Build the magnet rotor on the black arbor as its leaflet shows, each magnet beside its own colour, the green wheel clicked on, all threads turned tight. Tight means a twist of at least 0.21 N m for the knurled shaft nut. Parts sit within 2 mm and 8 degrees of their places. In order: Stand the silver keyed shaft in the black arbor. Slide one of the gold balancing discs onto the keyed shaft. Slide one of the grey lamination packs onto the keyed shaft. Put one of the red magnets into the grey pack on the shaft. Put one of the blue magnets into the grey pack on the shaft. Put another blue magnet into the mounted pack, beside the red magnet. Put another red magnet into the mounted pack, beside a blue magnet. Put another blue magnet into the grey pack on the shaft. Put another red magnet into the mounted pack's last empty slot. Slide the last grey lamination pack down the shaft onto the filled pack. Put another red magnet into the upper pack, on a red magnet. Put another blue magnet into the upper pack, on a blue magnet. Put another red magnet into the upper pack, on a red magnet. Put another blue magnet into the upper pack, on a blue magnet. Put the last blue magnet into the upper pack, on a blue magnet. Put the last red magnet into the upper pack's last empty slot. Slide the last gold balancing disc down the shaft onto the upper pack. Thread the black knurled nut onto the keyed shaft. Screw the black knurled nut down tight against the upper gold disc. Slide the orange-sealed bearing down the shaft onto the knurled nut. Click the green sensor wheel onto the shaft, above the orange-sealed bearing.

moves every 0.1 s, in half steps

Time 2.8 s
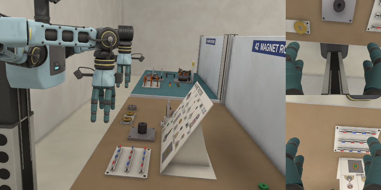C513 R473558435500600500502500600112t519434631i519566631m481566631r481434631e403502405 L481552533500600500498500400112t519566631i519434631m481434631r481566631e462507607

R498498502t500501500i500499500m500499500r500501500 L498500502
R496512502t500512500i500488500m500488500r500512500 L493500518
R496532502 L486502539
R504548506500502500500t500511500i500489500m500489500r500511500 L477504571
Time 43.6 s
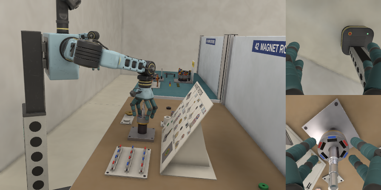C513 R505588527500600500423500564058t518463631i519537631m481537631r481463631e452517475 L415558696500600500544500410112t519566631i519434631m481434631r481566631e340518705

hold
hold
hold
R498474499t500506500i500494500m500494500r500506500
R498444499t500512500i500488500m500488500r500512500
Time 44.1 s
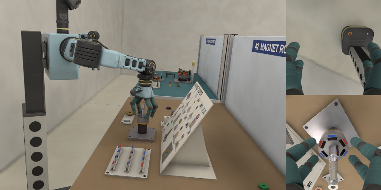C513 R506587528500600500423499564056t518464631i519536631m481536631r481464631e452517475 L415558696500600500544500410112t519566631i519434631m481434631r481566631e340518705

R498412499t500512500i500488500m500488500r500512500
R498398499500502500500t500512500i500488500m500488500r500512500
R501404489500512500500t500503499i500495499m500495499r500504499
R503424474499526502500t500510497i500485496m500485496r500515496
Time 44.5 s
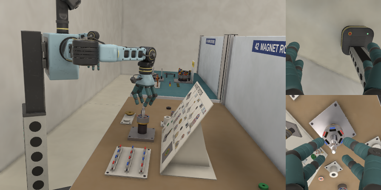C513 R506572527500600500424500565029t518478631i519523631m481523631r481477631e450516474 L415558696500600500544500410112t519566631i519434631m481434631r481566631e340518705

R507456447499538502500t500502499i500497499m500497499r500503499
R510484421500542500500t500509498i500487496m500487496r500513496e464500487
R514512402500544500500t500497502i500503502m500504502r500496502e455496486
R514534393500546500500t500504500i500493499m500493499r500507499e457496487
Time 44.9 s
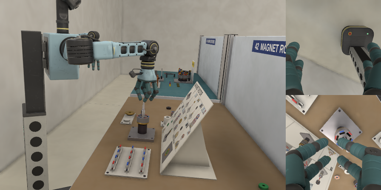C513 R508567516500600501441499581014t518484629i519514628m481514628r481486628e445515472 L415558696500600500543500410112t519566631i519434631m481434631r481566631e340518705

R514554393500546500500t500496502i500506503m500506503r500494503
R514564398498546499500
R514572402498544499500
R513576404498546499500
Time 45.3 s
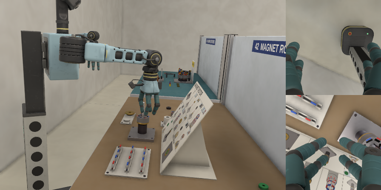C513 R510577499499600501464499593022t518481631i519519631m481519631r481481631e440514471 L415558696500600500544500410112t519566631i519434631m481434631r481566631e340518705

R513578407498546499500
R511580410498546499500i500501500
R510582421498544499500
R508582436497544498500
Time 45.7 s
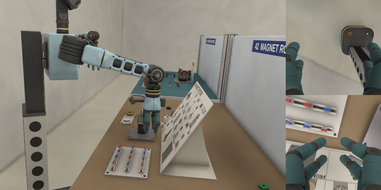C513 R513591484499600501490499600024t518480631i519520631m481520631r481480631e441514471 L415558696500600500544500410112t519566631i519434631m481434631r481566631e340518705

R505576459497536498500
R500564479498526499500
R498540495498516499500
R498520499
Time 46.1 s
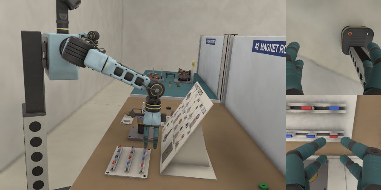C513 R513602478499600500508500600024t518480631i519520631m481520631r481480631e444516472 L415558696500600500544500410112t519566631i519434631m481434631r481566631e340518705

hold
hold
hold
R497502501
R497504501
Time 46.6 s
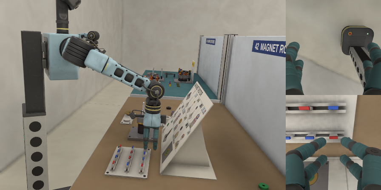C513 R514603478500600500509500600024t518480631i519520631m481520631r481480631e445516472 L415558696500600500544500410112t519566631i519434631m481434631r481566631e340518705

R497506501
R497508501
R497514501
R497520501
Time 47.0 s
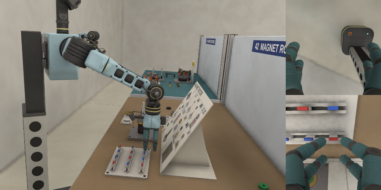C513 R513605478499600500509500600024t518480631i519520631m481520631r481480631e445516473 L415558696500600500544500410112t519566631i519434631m481434631r481566631e340518705

R497516501
hold
hold
hold
Rt500505500i500494500m500495500r500505500
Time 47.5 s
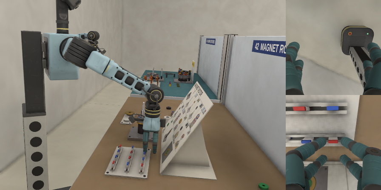C513 R513607478500600500509500600024t518480631i519520631m481520631r481480631e446516473 L415558696500600500544500410112t519566631i519434631m481434631r481566631e340518705

R498500499
Rt500505500i500494500m500495500r500505500
Rt500505500i500494500m500495500r500505500
Rt500503499i500496499m500496499r500503499
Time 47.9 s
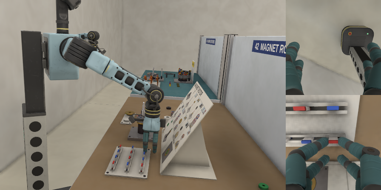C513 R513607478500600500509500600013t518485631i519515632m481514631r481485631e446516473 L415558696500600500544500410112t519566631i519434631m481434631r481566631e340518705

Rt500508497i500487495m500489496r500511496
Rt500513494i500480490m500482491r500517491
Rt500514493i500477488m500482490r500518490
R497494501t500515493i500476488m500485492r500515492
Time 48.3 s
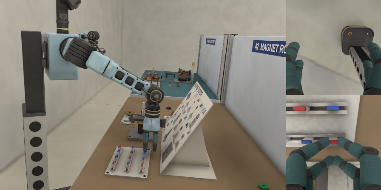C513 R513607478500600500509500600010t518487630i519513631m481505628r481494627e446516473 L415558696500600500544500410112t519566631i519434631m481434631r481566631e340518705

R498470503r500514494
R497440510e474494493
R492410530501500498500e466494490
R488394555
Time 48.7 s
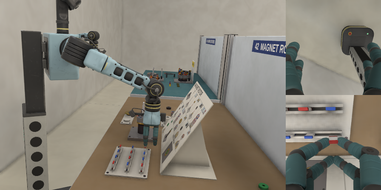C513 R513599480500600500509500600010t518487630i519513631m481506628r481495628e442516472 L415558696500600500544500410112t519566631i519434631m481434631r481566631e340518705

R485388576
R484390590
R483392596
R483394600
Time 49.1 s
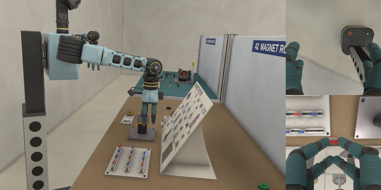C513 R511581494501600500509500600010t518487630i519513631m481506628r481495628e438514471 L415558696500600500544500410112t519566631i519434631m481434631r481566631e340518705

R481400604
R480412610
R477432618
R478456621
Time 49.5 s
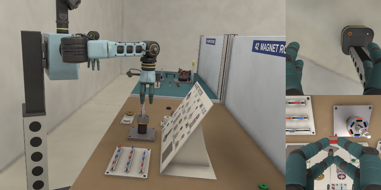C513 R508566512501600500509500600010t518487630i519513631m481506628r481495628e442514472 L415558696500600500544500410112t519566631i519434631m481434631r481566631e340518705

R480492606
R485528581
R490566547
R494592522
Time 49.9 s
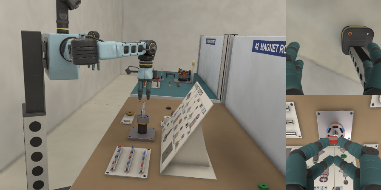C513 R506568527500600499509501600010t518487630i519513631m481506628r481495628e450516474 L415558696500600500543500410112t519566631i519434631m481434631r481566631e340518705

R496594507
R496580500
R497552498
hold
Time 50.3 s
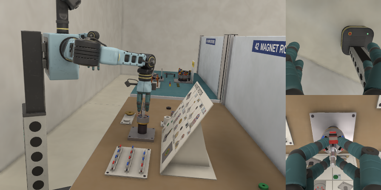C513 R505582528500600500509500600010t518487630i519513631m481506628r481495628e451516475 L415558696500600500544500410112t519566631i519434631m481434631r481566631e340518705

hold
hold
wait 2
R498498499500502500500
R498500499500504500500
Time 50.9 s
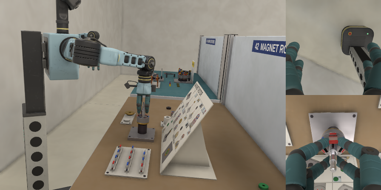C513 R505583528500600500509500600010t518487630i519513631m481506628r481495628e451516475 L415558696500600500544500410112t519566631i519434631m481434631r481566631e340518705

R498502499
R498504499
R498506499
R498508499
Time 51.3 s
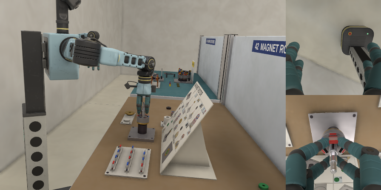C513 R505584528500600500511500599010t518487630i519513631m481506628r481495628e451516475 L415558696500600500544500410112t519566631i519434631m481434631r481566631e340518705

R498508499
R497508501
R497506501
R497506501
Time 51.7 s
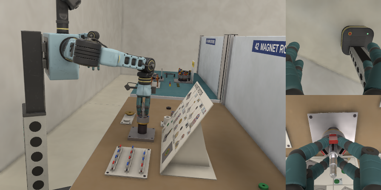C513 R505585528500600500511500599010t518487630i519513631m481506628r481495628e451516475 L415558696500600500544500410112t519566631i519434631m481434631r481566631e340518705

R498506499
R498506499
hold
Rt500514495i500476488
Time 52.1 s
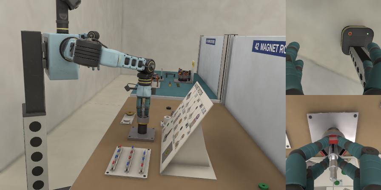C513 R505587528500600500511500599010t518487630i519513631m481506628r481495628e452517475 L415558696500600500544500410112t519566631i519434631m481434631r481566631e340518705

hold
hold
Rt500507498i500487495m500493497r500507497
Rt500500499i500501500m500501500r500501500
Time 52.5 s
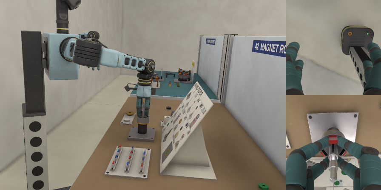C513 R505587528500600500511500599010t518487631i519513631m481506628r481495628e452517475 L415558696500600500544500410112t519566631i519434631m481434631r481566631e340518705

Rt500498499i500502500m500502500r500498500
Rt500496499i500504500m500504500r500496500
Rt500494500i500505500m500507501r500491501
Ri500505500m500509502r500490502
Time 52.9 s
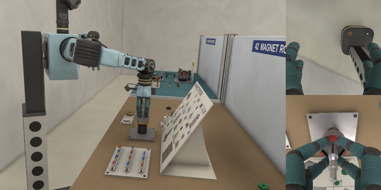C513 R505587528500600500511500599019t518482630i519517631m481510629r481490629e452517475 L415558696500600500544500410112t519566631i519434631m481434631r481566631e340518705

Rt500498501i500503500m500508502r500491502
Rm500506501r500494501
R498486499m500504501r500496501
R498460499
